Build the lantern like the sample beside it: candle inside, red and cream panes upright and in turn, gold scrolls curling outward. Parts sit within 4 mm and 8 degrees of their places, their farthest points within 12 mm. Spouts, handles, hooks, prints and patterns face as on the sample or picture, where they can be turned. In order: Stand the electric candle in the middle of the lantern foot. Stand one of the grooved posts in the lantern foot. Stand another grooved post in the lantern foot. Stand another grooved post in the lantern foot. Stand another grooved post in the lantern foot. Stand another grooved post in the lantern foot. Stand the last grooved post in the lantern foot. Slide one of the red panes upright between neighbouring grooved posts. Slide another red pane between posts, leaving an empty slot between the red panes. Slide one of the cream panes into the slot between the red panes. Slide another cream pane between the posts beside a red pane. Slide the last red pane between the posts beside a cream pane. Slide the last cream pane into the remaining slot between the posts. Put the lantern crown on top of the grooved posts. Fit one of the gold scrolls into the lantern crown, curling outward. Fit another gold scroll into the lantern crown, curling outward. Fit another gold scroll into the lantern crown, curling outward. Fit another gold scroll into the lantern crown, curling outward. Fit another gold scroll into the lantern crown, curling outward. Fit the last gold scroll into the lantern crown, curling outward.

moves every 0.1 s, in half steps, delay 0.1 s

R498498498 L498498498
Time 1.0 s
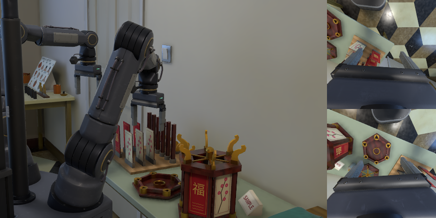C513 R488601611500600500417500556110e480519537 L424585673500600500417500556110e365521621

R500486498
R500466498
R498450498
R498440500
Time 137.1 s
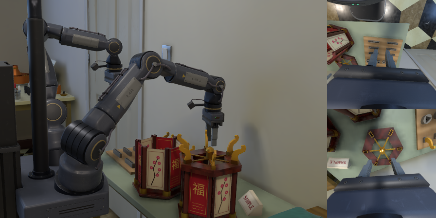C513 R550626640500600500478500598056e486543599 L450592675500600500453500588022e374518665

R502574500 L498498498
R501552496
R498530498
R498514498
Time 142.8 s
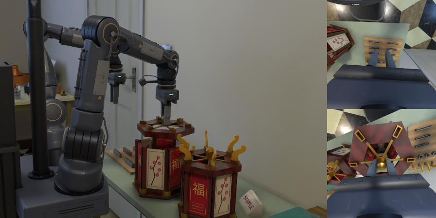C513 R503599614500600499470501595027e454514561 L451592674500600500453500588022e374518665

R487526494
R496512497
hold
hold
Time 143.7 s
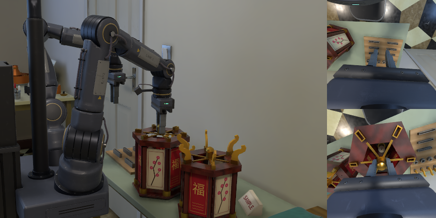C513 R500605613500600500470500595027e454514559 L451592674500600500453500588022e374518665

R498512498
R498514500
R498514500
R498510498
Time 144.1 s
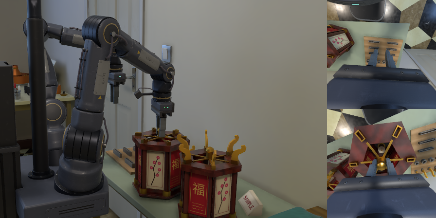C513 R500609613500600500470500595027e454514561 L451592674500600500453500588022e374518665

R500504498
hold
hold
R498504498500500500521
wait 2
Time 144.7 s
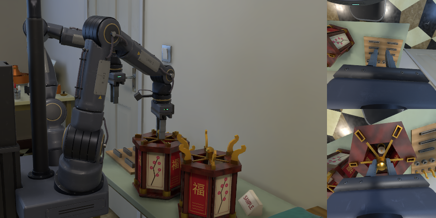C513 R500610613500600500470500595027e454514562 L450592674500600500453500588022e374518665

hold
hold
hold
R498498498
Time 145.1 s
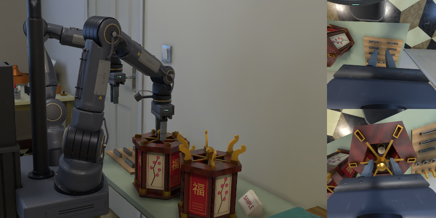C513 R500611613500600500470500595048e454514562 L451592674500600500453500588022e374518665

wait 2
R498476498 L520506503500500500504
R499452496 L545516507
R504434488e488494464 L575528512
R509428471502500500500e492496450 L599536516
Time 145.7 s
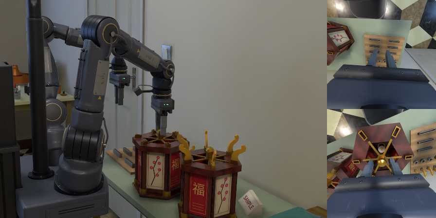C513 R500604612500600500470500595048e454514559 L458594676500600500453500588026e380518667

R518434438504498501500 L612540520
R527446405508496503500 L620544519
R532458386512492504500 L622546519
R533468382515488504500 L622548519e619546529
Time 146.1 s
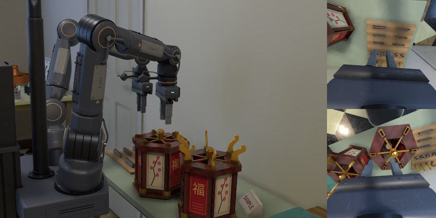C513 R505591597498600505468495595048e454514542 L482604680499600499453500588026e405520675

R533476380517488507500 L620548521
R535480382519488509500 L618550523
R536484378517486509500e493532428 L618554523
R533490380515488506500e495528444 L614558522
